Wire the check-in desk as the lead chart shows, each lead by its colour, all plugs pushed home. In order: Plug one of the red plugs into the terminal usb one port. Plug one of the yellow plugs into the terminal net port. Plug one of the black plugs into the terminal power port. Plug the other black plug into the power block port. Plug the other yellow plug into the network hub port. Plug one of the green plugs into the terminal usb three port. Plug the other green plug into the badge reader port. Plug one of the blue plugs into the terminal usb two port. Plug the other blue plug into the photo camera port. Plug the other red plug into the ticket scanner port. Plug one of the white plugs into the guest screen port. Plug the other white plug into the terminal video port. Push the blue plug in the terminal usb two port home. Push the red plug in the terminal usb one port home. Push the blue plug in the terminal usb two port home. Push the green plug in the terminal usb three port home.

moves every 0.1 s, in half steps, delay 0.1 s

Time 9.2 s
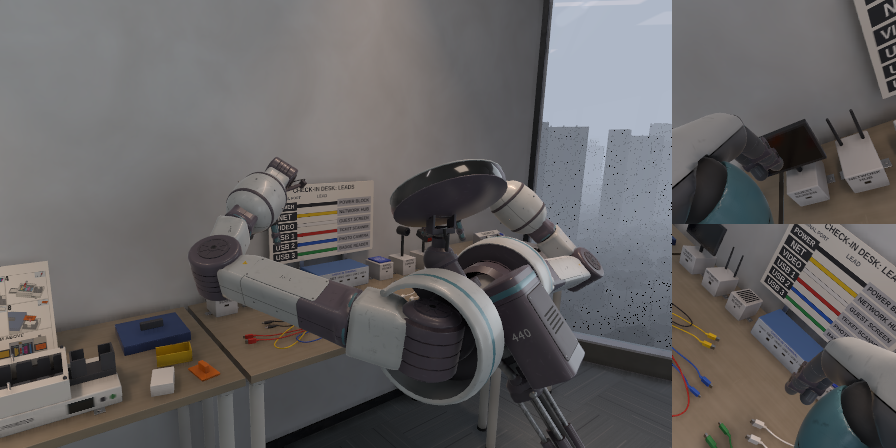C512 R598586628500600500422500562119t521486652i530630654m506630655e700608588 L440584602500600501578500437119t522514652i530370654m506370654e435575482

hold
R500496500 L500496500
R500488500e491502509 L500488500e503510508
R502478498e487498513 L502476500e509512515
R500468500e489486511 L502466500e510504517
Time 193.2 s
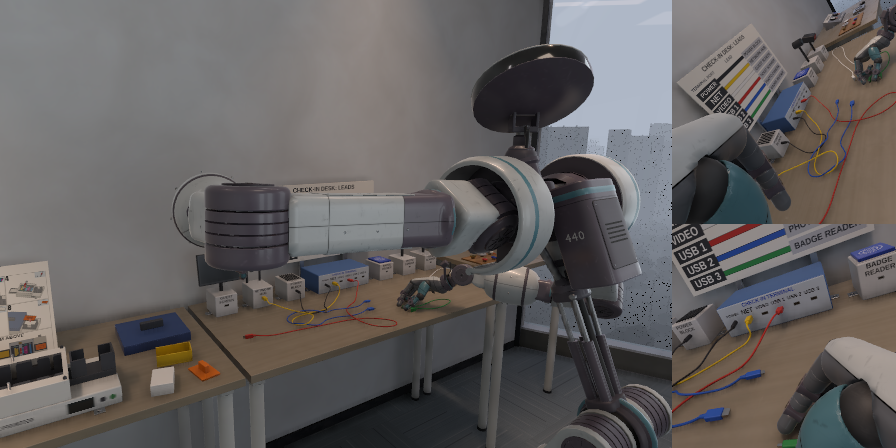C512 R568658641430563465458503591010t522537653i523579655m509555593e716627578 L440590532500598519469518407009t522463654i523421655m509445593e470534394

R510500505
R510500505
R510500505
R510500505
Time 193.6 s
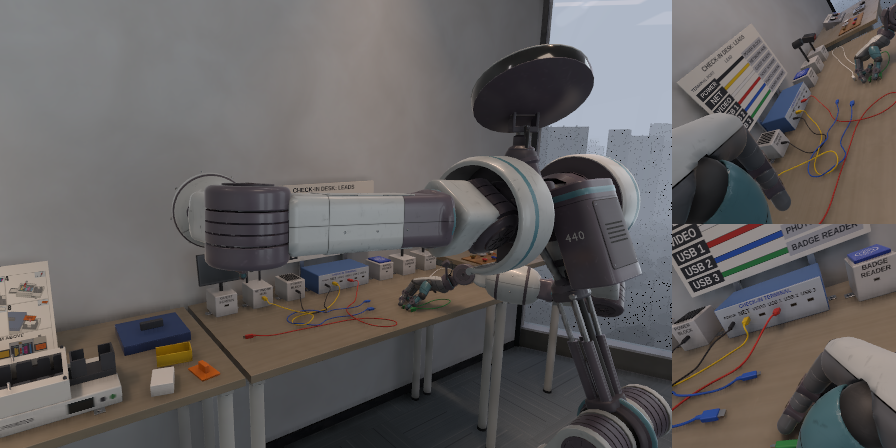C512 R570658642430563465458503591010t521537653i523579655m509555593e718626579 L440590532500598519469518407009t522463654i523421655m509445593e470534394

R510500505
R510500505
R508502505t500500501
R506502503t501500500
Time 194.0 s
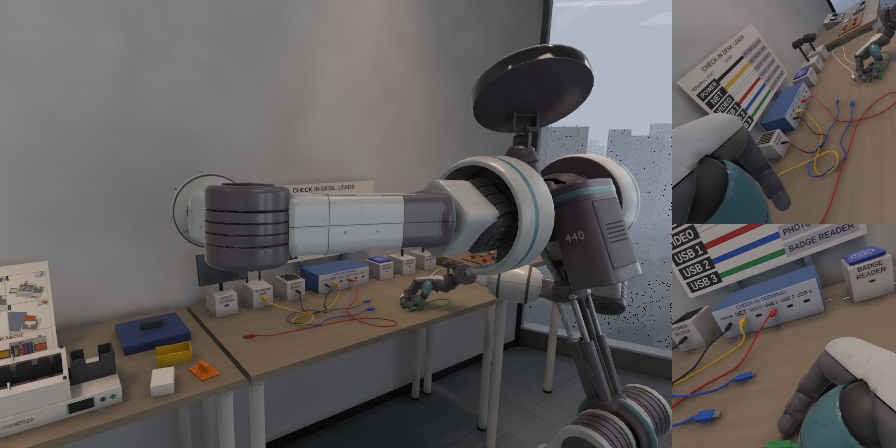C512 R571658643430563465458503591010t520537653i523579655m509555593e719625579 L440590532500598519469518407009t522463654i523421655m509445593e470534394

R504504500
R502506500
R500506500
R500500500
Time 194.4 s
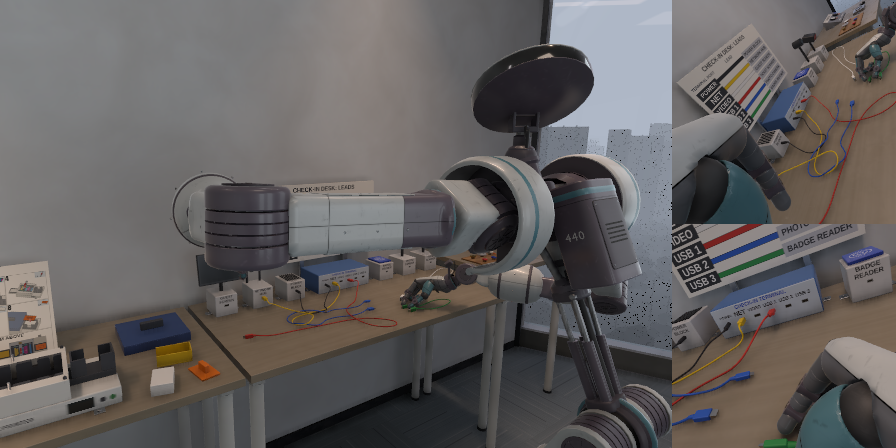C512 R572658643430563465458503591009t522537653i524579655m509555593e720624579 L440590532500598519469518407009t522463654i523421655m509445593e470534394

hold
Rt499499500
hold
Rt499499500
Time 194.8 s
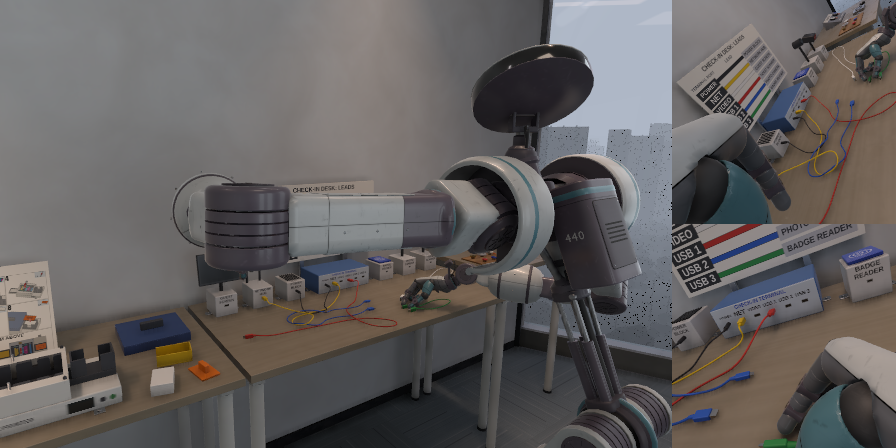C512 R572658643430563465458503591010t522537653i523579655m509555593e720624579 L440590532500598519469518407009t522463654i523421655m509445593e470534394

hold
hold
R498504500t499503500i500497500
R498508500t499504500i500496500
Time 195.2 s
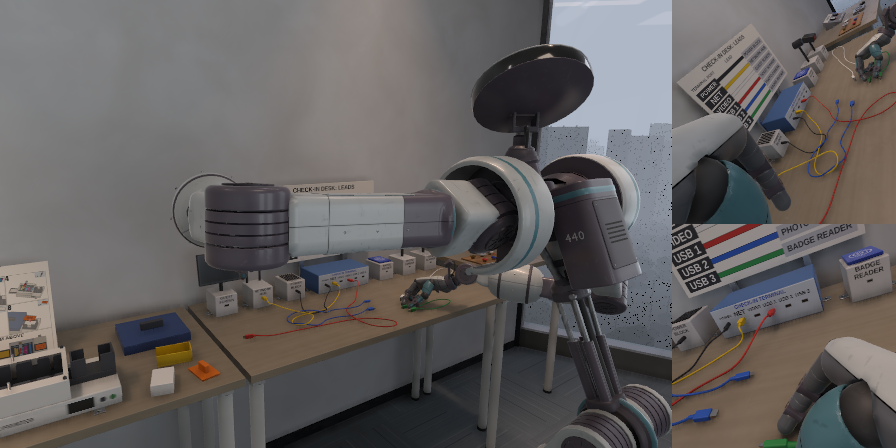C512 R572658643430563465458503591010t522537653i523579655m509555593e720624579 L440590532500598519469518407009t522463654i523421655m509445593e470534394

R498510500i500496500
R498512498t499505500i501495500
Rt499505500i501495500
R500512498t498505500i500495500
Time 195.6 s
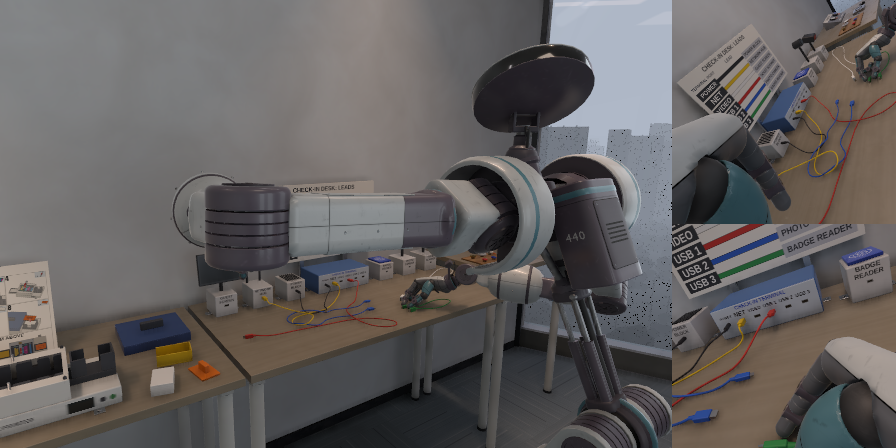C512 R572658643430563466458503591004t523540654i524575655m509555593e720625579 L440590532500598519469518407009t522463654i523421655m509445593e470534394

Rt498506500i500494500
Rt497506500i500494500
Rt497507499i500493499
Rt497504499i500495499
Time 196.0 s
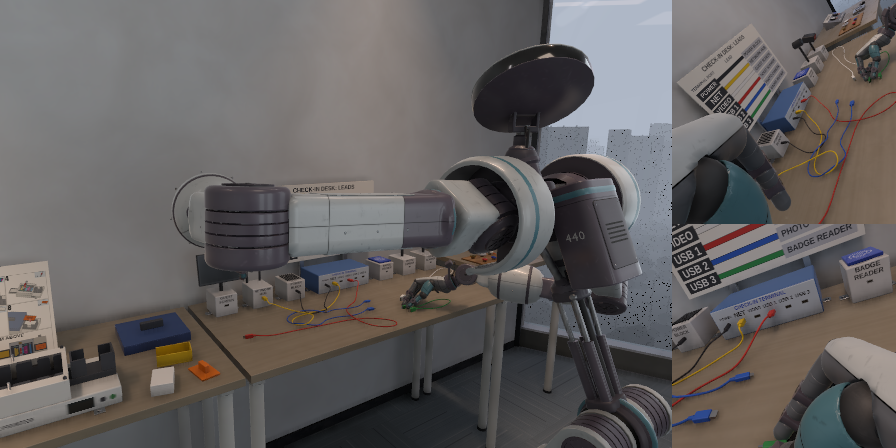C512 R572658643430562466458502591000t524545655i524570656m509555593e720625579 L440590532500598519469518407009t522463654i523421655m509445593e470534394

R498512498t498512496i502488496m500500498
Rt499520492i503479492m500499496
Rt500525490i505474489
R500506498t500525490m500500496
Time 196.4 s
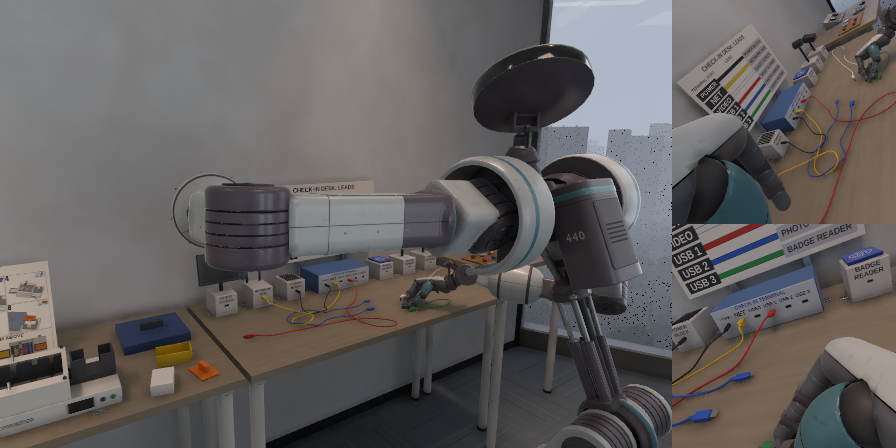C512 R572658643430562466458502591000t524546654i524569656m509554590e720625579 L440590532500598519469518407009t522463654i523421655m509445593e470534394

R500500498m500500496
R500486498m500500496
R500468500m500500496
R500458500498504502500t501520493i504479492m500500496
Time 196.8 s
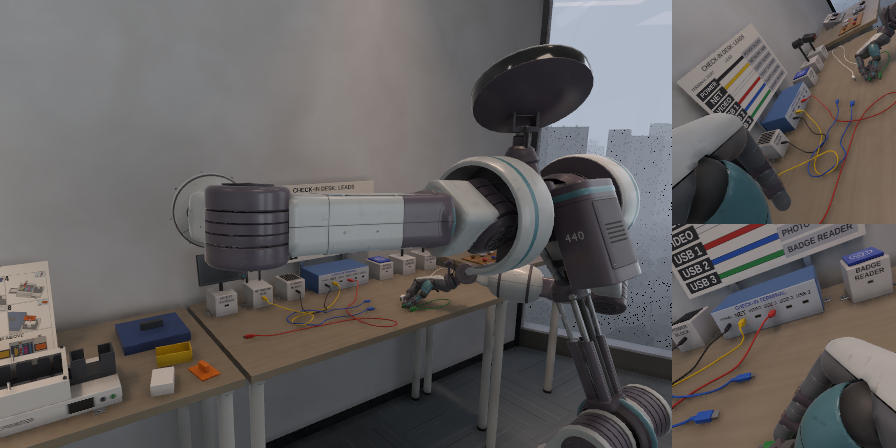C512 R572656643430563465458503591000t523547653i524569655m509554586e720624579 L440590532500598519469518407009t522463654i523421655m509445593e470534394

R500460500495508506500t500513496i503486495m500500496
R502462504491514509500t499512497i502488496m500500496
R503462506489516511500
R503464510489518511500t500512496m500501498
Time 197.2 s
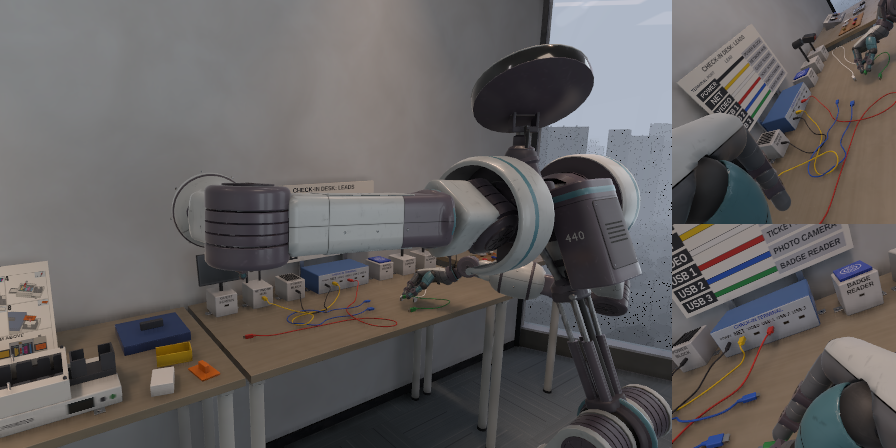C512 R572647644425558468465506593000t523546654i525569656m509554581e721625578 L440590532500598519469518407009t522463654i523421655m509445593e470534394

R503464514489520511500t501513496i502487496m500502498
R504466519487520513500
R504472519487520511500
R504476522485522509500
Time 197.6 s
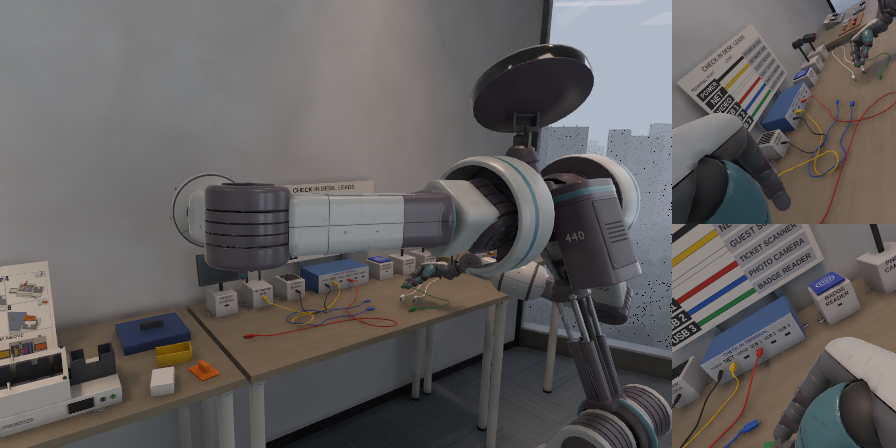C512 R573638648415547475479513597000t522546654i524569656m509556578e718631571 L440590532500598519469518407009t522463654i523421655m509445593e470534394

R504478524485522509500t502515495i503484494
R505482527485522509500t502518494i503482493
R505486527485522509500t502519493i503481493
R503488526485522507500t502518494i503483494
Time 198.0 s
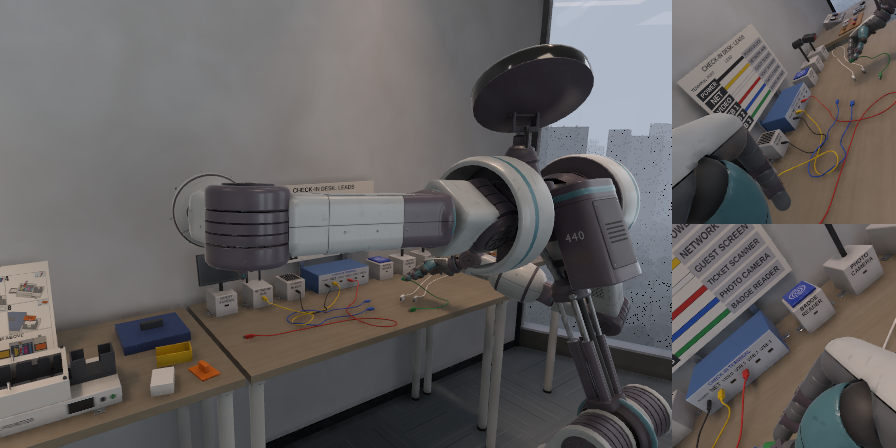C512 R573634653410540484492523597000t523546654i524569656m509556578e713636567 L440590532500598519469518407009t522463654i523421655m509445593e470534394

R503490528483522506500t502520493i503480493
R503490528483522504500t502522492i504477491
R503492528483522504500t503524490i505475489
R503494528481520504500t503525490
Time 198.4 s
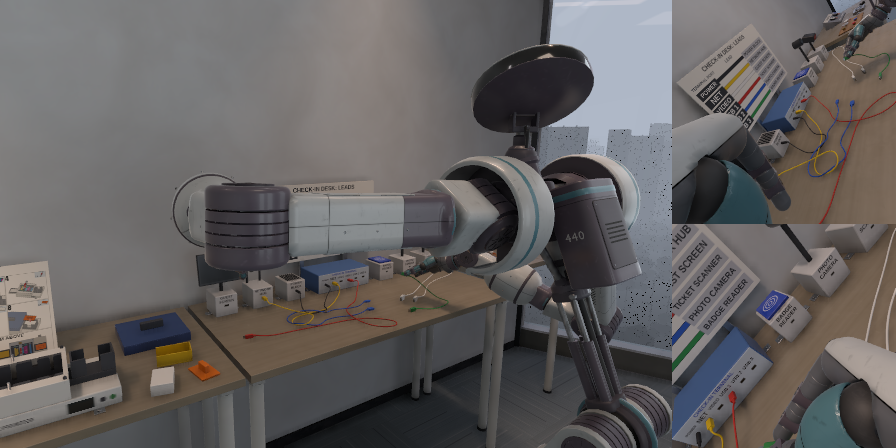C512 R574632660406534494506534594000t523547654i524569656m509556578e705642564 L440590532500598519469518407009t522463654i523421655m509445593e470534394

R503496528481520504500
R503496528482520502500
R503498528480520502500
R503498528478518502500
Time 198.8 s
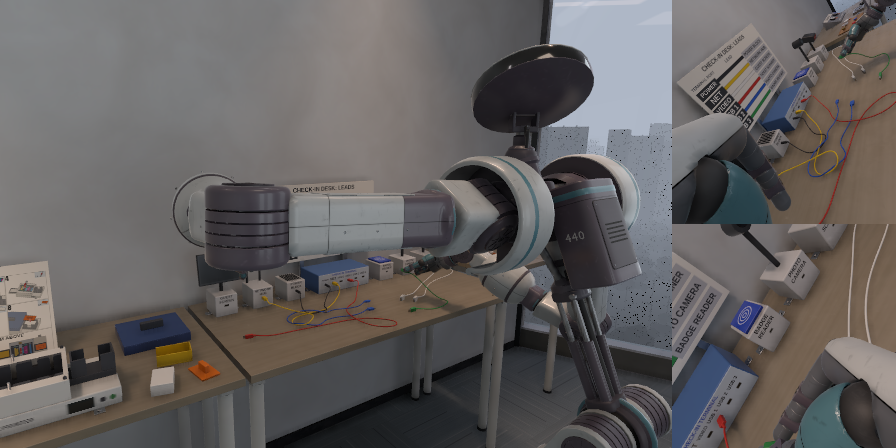C512 R575630668405531504520550584000t523547653i524568655m509556578e694646564 L440590532500598519469518407009t522463654i523421655m509445593e470534394

R503498528480516502500
R503498528480516502500
R503500530478518502500t503524491i504476490
R503500530478516502500t503523492i504477491
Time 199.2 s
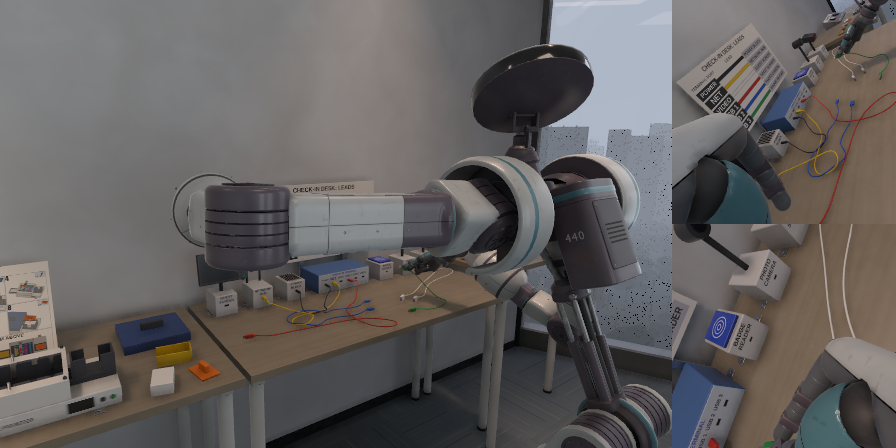C512 R576630673405530510527561574000t523547653i524568655m509556578e688647567 L440590532500598519469518407009t522463654i523421655m509445593e470534394

R501500528478514502500t504524491i503475490
R501502528476514502500i498475489
R503500528476514504500t509524491i504476490
R503502530476514504500
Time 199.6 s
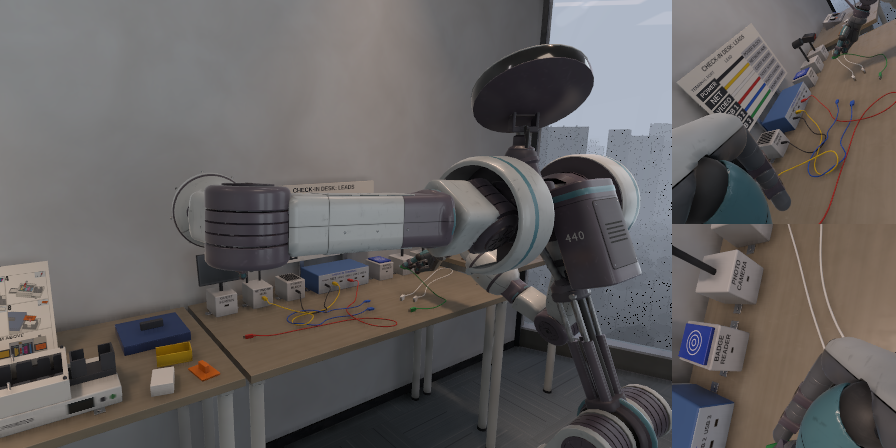C512 R576630680406530516533574558000t520547653i525568656m509556578e680647571 L440590532500598519469518407009t522463654i523421655m509445593e470534394

R503502530476514504500t508522492i504479491
R503502530476512504500t507524491i504476490e475486532
R503504530475510506500t507525490e477484532
R503504532475510506500t505522492i501478491
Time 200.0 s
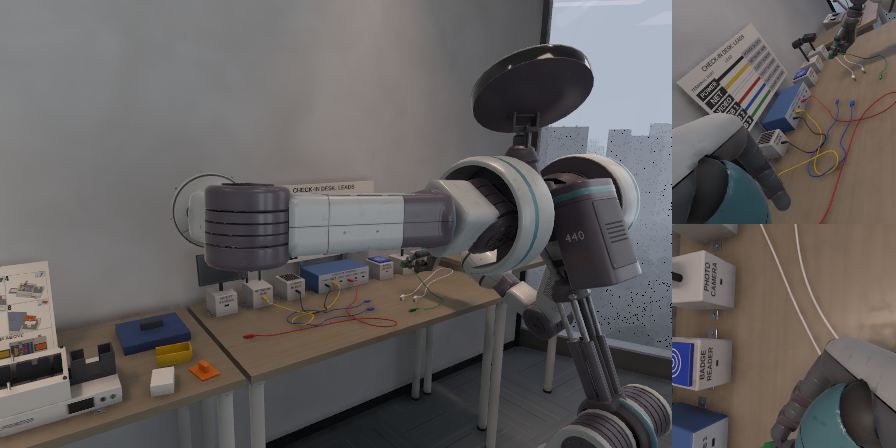C512 R577631688406530519535586538000t523549653i534565655m509556578e672644579 L440590532500598519469518407009t522463654i523421655m509445593e470534394

R501504532475510506500t500515495i494484493
R501506530475510506500t501511496i495489495
R501508530475510508500t505514495i502485494
R503510532477510508500t506517494i503482493
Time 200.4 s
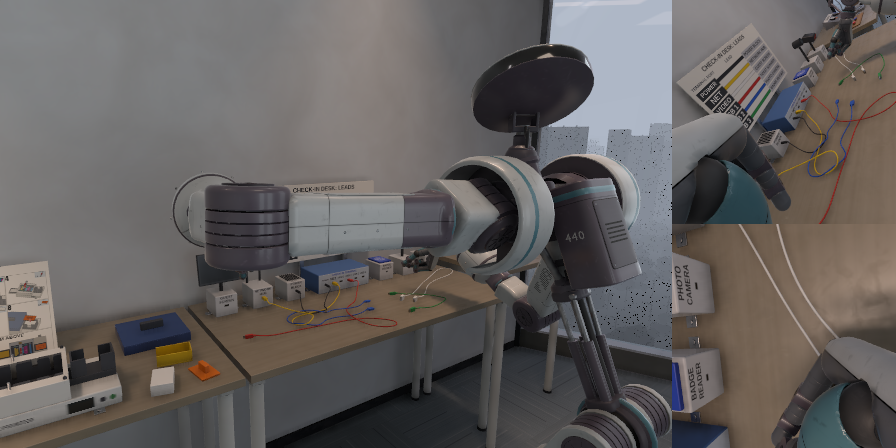C512 R577632694406529520533592521000t517552652i525564654m509556578e667641583 L440590532500598519469518407009t522463654i523421655m509445593e470534394

R503510534477510508500t507519493i504480491
R501512534477510510500t507520493i504479491
R499516534477510512500t507519492i504481491
R499520534477508512500t506511495i503488495m500501497
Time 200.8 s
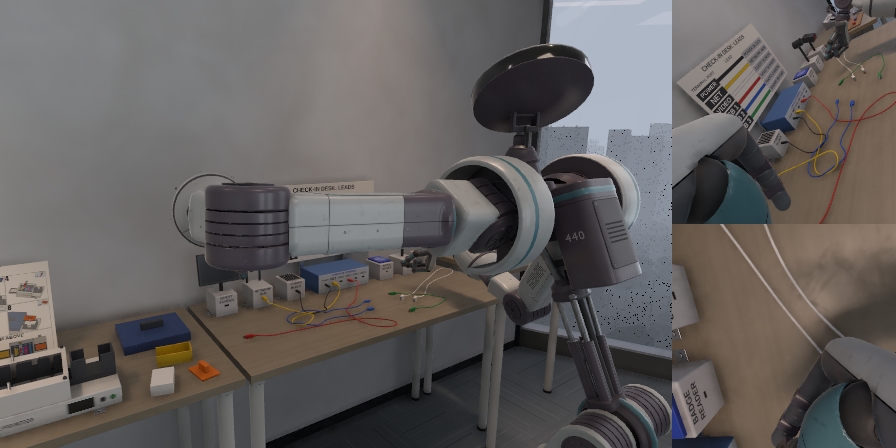C512 R578634701406525523526596502000t517552652i525563654m509556578e661638589 L440590532500598519469518407009t522463654i523421655m509445593e470534394

R497522534477508510500t505504498i502496498
R499528532479510510500t504498500i501501500m500500498
R495532528481508510500i500502501m500498503
R493536525487506507500t503499500m500498506
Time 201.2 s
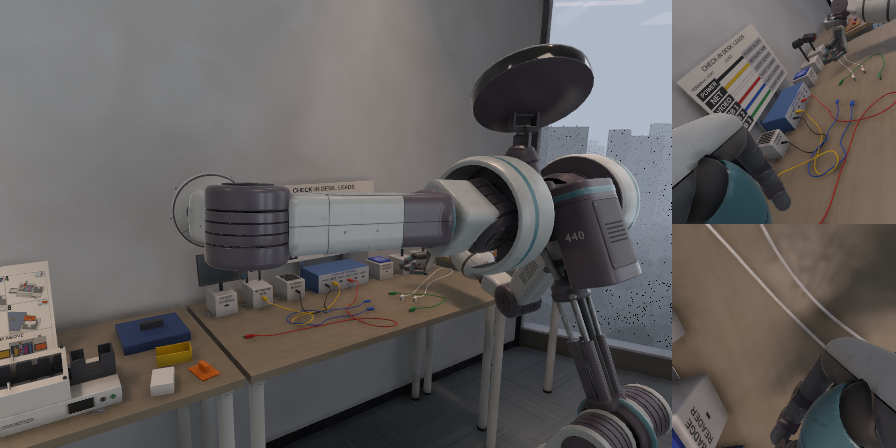C512 R577640708405521524518597484000t518550651i527564654m509557576e655634593 L440590532500598519469518407009t522463654i523421655m509445593e470534394

R490540523494504503500m500499507
R490538515498502502500t502501500i500498500m500499505
R493526509t502510497i501489496m500500503
R497514506t503518493i503481491m500500501
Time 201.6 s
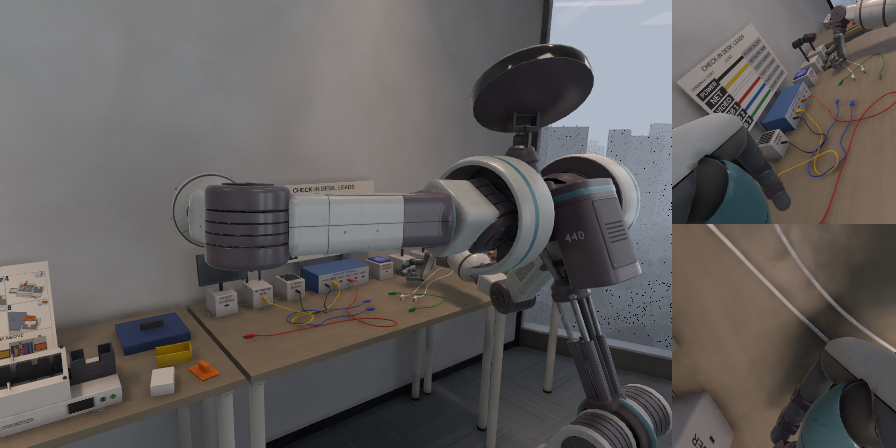C512 R575648713405519525514597479000t520550651i527564655m509555584e651632596 L440590532500598519469518407009t522463654i523421655m509445593e470534394

Rt503516494i503484493m500500496
Rt501507497i499493497m500500496
Rt501497501i493505501
Rt502494502i496506502m500501497
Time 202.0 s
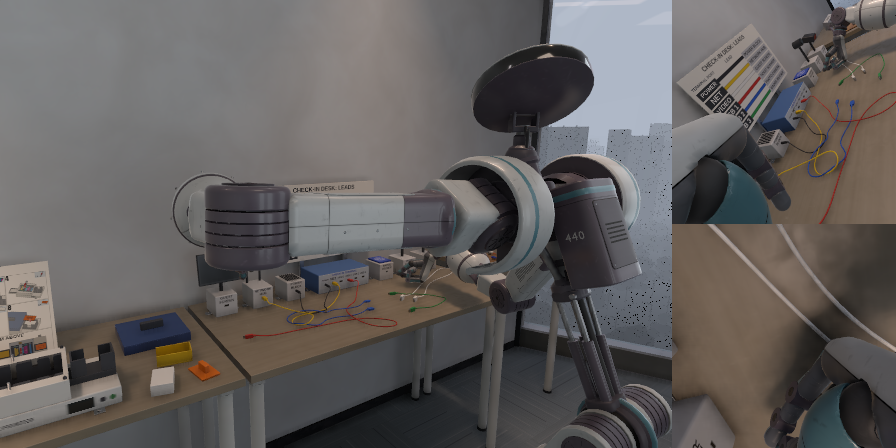C512 R575649713405519525514597479000t517553650i529562654m509555580e651632596 L440590532500598519469518407009t522463654i523421655m509445593e470534394

R500488500t503493502i499506502m500501500
R500470498t503488502i500510502m500499506
R506446480t501486501i498514501m500499511
R513428453502496500500t501488501i498513500m500501509
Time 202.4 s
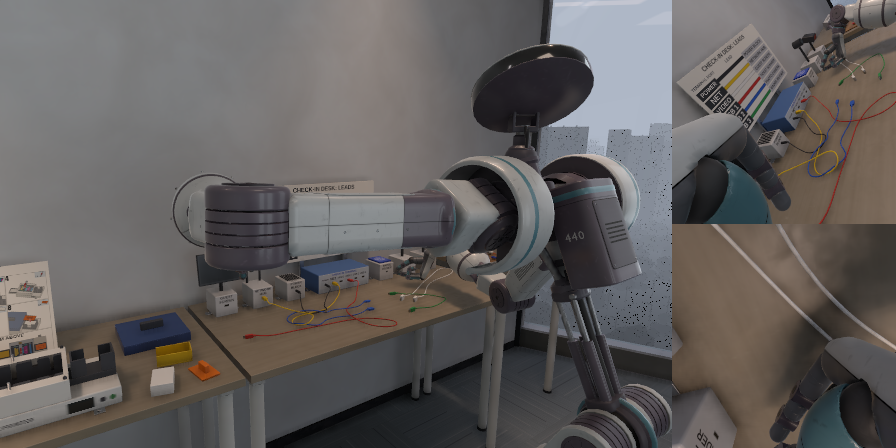C512 R575644713405519526514597479000t520544652i528570656m509554583e651632596 L440590532500598519469518407009t522463654i523421655m509445593e470534394

R516434437516484498500t501494501i498508500m500501508
R516456437534470497500i497503499m500500505e555528469
R516478439544460498500e566526466
R518488445549456497500t500501500i498500499
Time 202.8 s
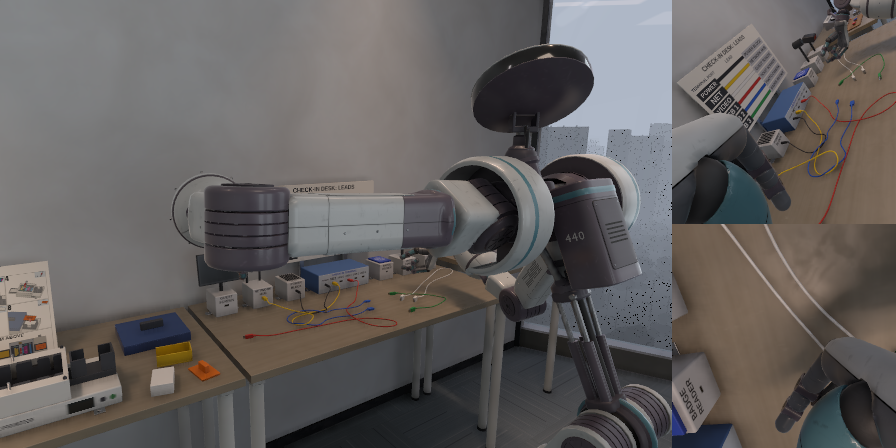C512 R578633699403518515518598498012t521535653i525580656m509555593e658637591 L440590532500598519469518407009t522463654i523421655m509445593e470534394

R517488449551456497500i499499500
R515494447551456497500t500501500
R513492449551458497500t501501500
R513492451551458497500
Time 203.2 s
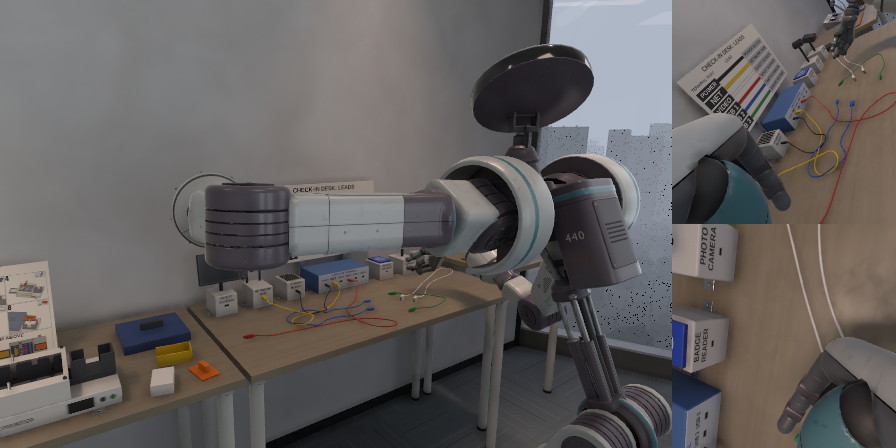C512 R581630687403521490515590540011t521536653i523580655m509555593e671641584 L440590532500598519469518407009t522463654i523421655m509445593e470534394

R513494449551458497500
R515496449551460497500
R514496445551462497500
R514494443551462497500
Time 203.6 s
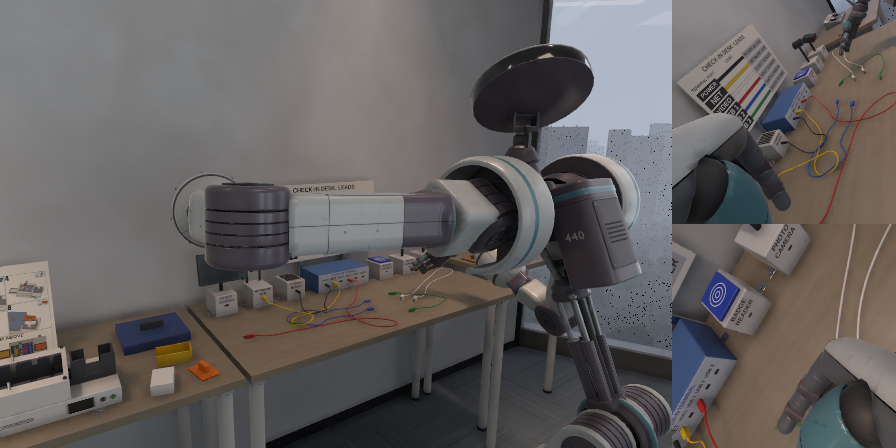C512 R585629675410532472500567574010t521537653i523580655m509555593e684642578 L440590532500598519469518407009t522463654i523421655m509445593e470534394

R512496437550462499500
R515498433548462501500
R515502427546462501500
R516504421544464502500
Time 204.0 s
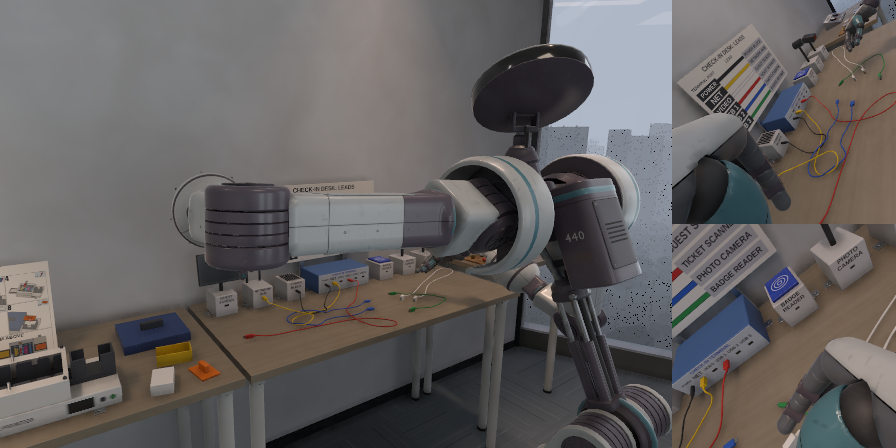C512 R588630658422548461474532591010t521537653i523580655m509555593e698643568 L440590532500598520469518407009t522463654i523421655m509445593e470534394

R515516411540468504500
R512530403534470505500e540516420
R504546416524476504500e524518424
R496560443514486503500
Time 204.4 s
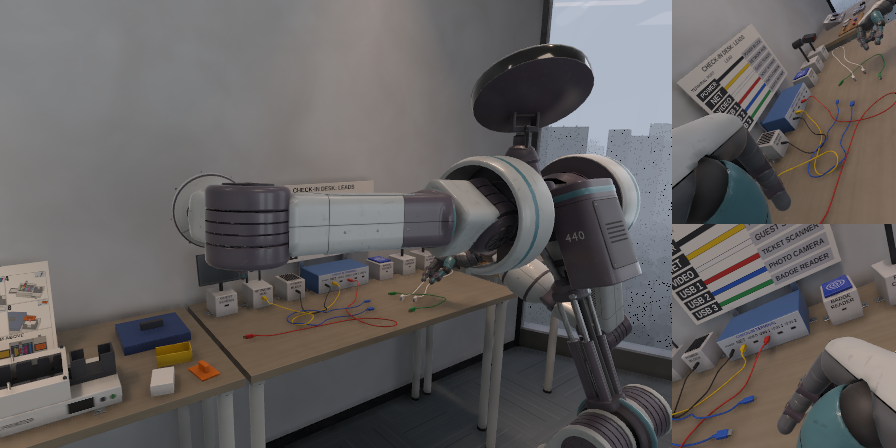C512 R591636639429557459454507589010t521537653i523579655m509555593e707646553 L440590532500598520469518407009t522463654i523421655m509445593e470534394

R491558469504494502500
R491544487
R496522498
hold
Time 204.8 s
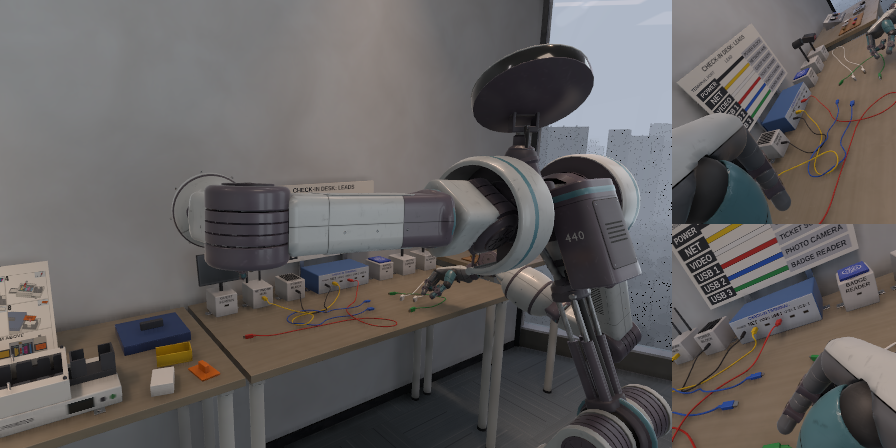C512 R590645635430557458452505588010t521537653i523579655m509555593e707648547 L440590532500598519469518407009t522463654i523421655m509445593e470534394

hold
hold
R488504501500498500500
R476512504500496500500
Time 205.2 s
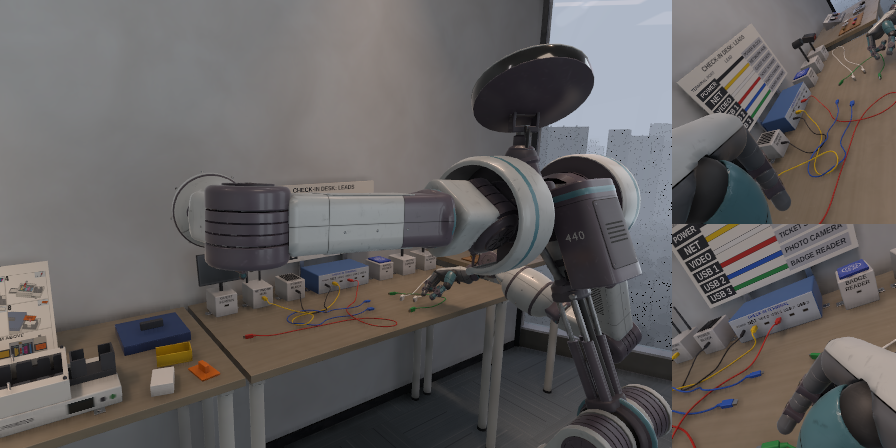C512 R589645635430557458452505587010t521537653i523579655m509555593e706648547 L440590532500598519469518407009t522463654i523421655m509445593e470534394

R459522506500494500500
R449530507500494502500
R455536506502496500500
R470536501502498500500
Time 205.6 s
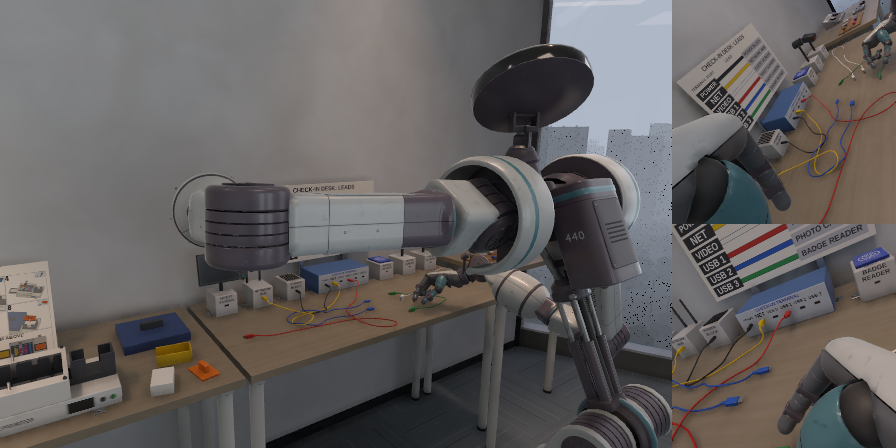C512 R580652636431557455448504585010t521537653i523579655m509555593e699650551 L440590532500598519469518407009t522463654i523421655m509445593e470534394

R486528497
R496518498500500500500
R498508498
hold
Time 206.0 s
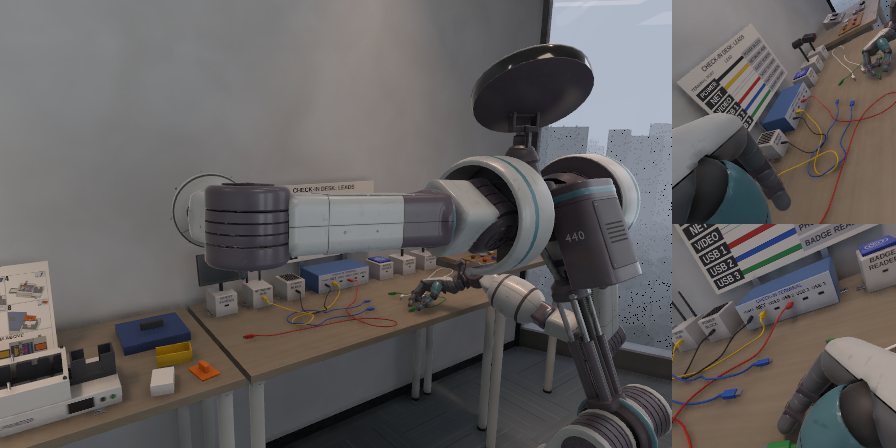C512 R578656635432557455447504585010t521537653i523579655m509555593e698650550 L440590532500598519469518407009t522463654i523421655m509445593e470534394

hold
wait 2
R502502502
R502504504
R502506502
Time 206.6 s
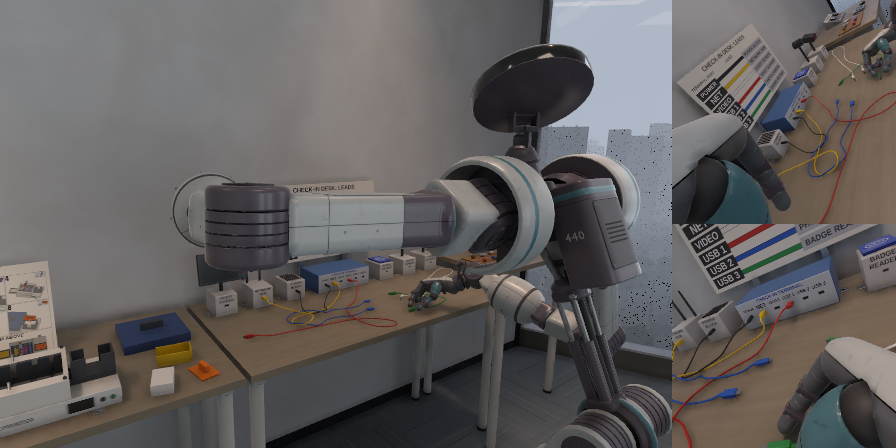C512 R578656635432557455447504585010t521537653i523579655m509555593e698650550 L440590532500598519469518407009t522463654i523421655m509445593e470534394

R500508500
R500508500
R500506500
R500506500
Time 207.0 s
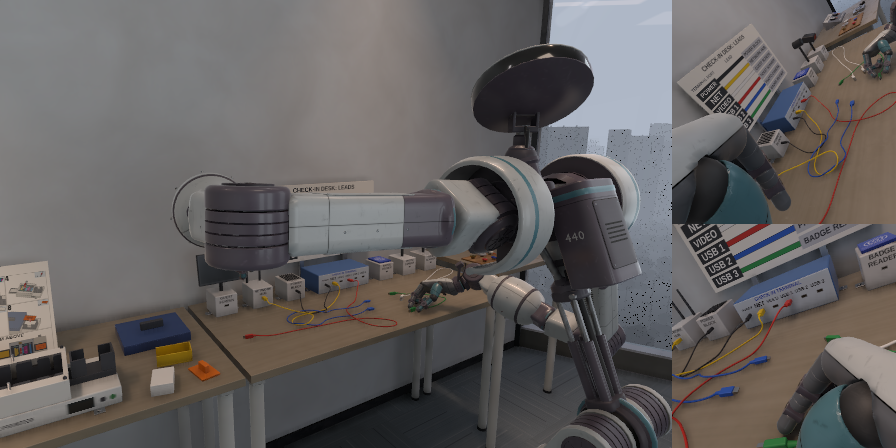C512 R578658636432557455447504585010t521537653i523579655m509555593e698650549 L440590532500598519469518407009t522463654i523421655m509445593e470534394

R500508500
R500500500
hold
hold
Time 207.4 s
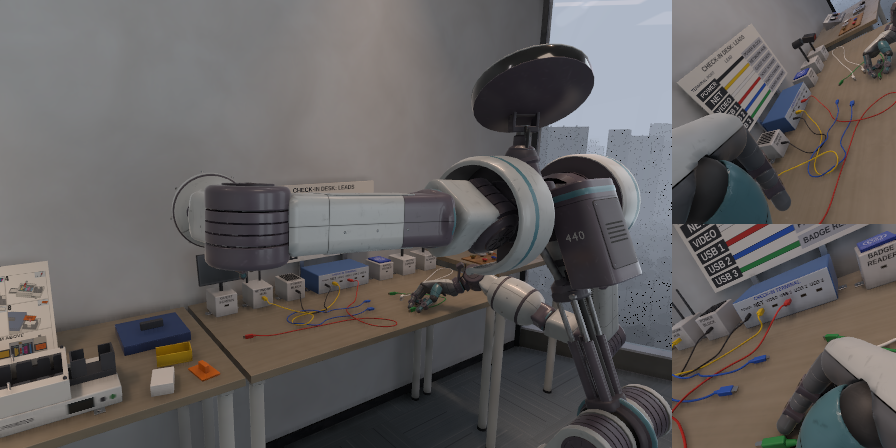C512 R578658636431557455447504585010t522537653i524579655m509555593e698650549 L440590532500598519469518407009t522463654i523421655m509445593e470534394

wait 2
Ri500500499
Rt500499500i500498499
R500502500t499503500i500495500
R498504500t500504500i500497500
R498506498i500496500
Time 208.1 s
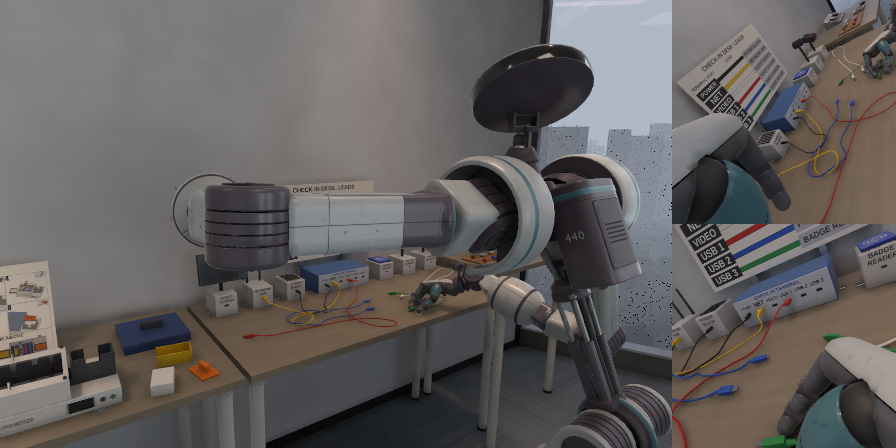C512 R578658636432557455447504585008t522537653i524576655m509555593e698650549 L440590532500598519469518407009t522463654i523421655m509445593e470534394

R498508498t499505500i500495500
Rt499504500
Rt499504500i501495500
Rt499505500i501494500
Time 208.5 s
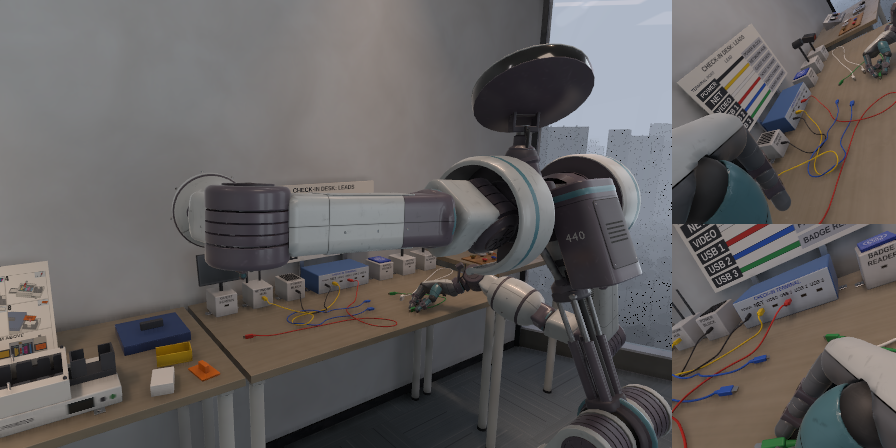C512 R578658636431557455448504585002t523541654i524572655m509555593e698651549 L440590532500598519469518407009t522463654i523421655m509445593e470534394

Rt499505500i501494500
Rt498502499i500498499
Rt498510496i501490496m500500498
Rt500519493i503482492m500499496
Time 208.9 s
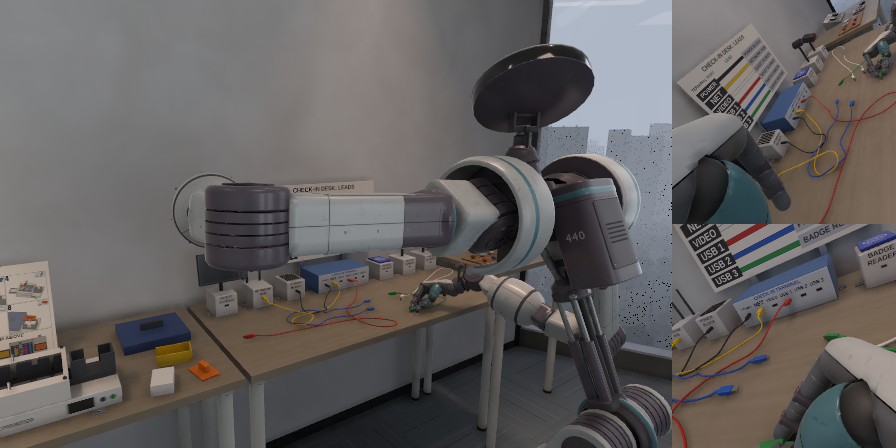C512 R578659636431557455447504585000t524543654i525569655m509555593e698651549 L440590532500598519469518407009t522463654i523421655m509445593e470534394

Rt500524491i504478490
R500506500m500500496
R500502500t500524491i504477490m500500496
R498496500m500500496
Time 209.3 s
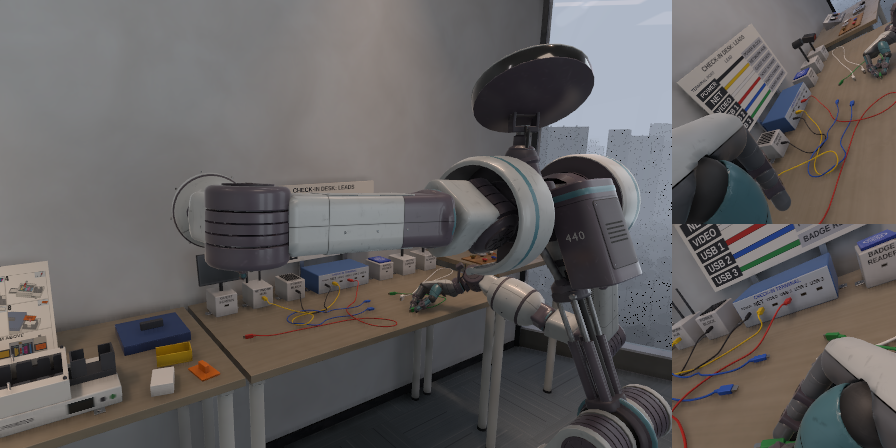C512 R578659636431557455447504585000t524545653i525568654m509554588e698651549 L440590532500598519469518407009t522463654i523421655m509445593e470534394

R498482498t500524491m500500496
R496464498t500520492i502480491m500500496
R496454498496504502500t500513496i500486495m500500496
R496452498490508501500t500509497i500490496m500500496
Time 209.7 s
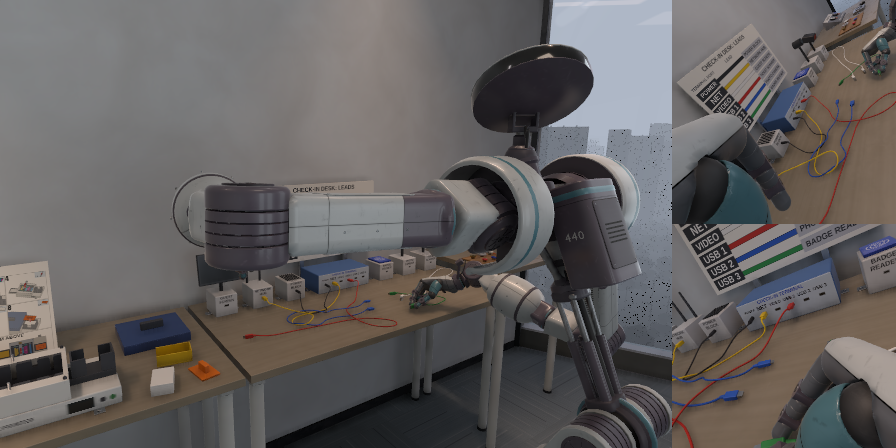C512 R577654635431557455448504585000t523545653i525568655m509554583e698650550 L440590532500598519469518407009t522463654i523421655m509445593e470534394

R494452499482512500500t501511497i502488496
R492448501478516502500t501510497i502489496m500501498
R488448503474520503500t501513496i502487495m500502498
R483450506472522503500t501516495i502484494
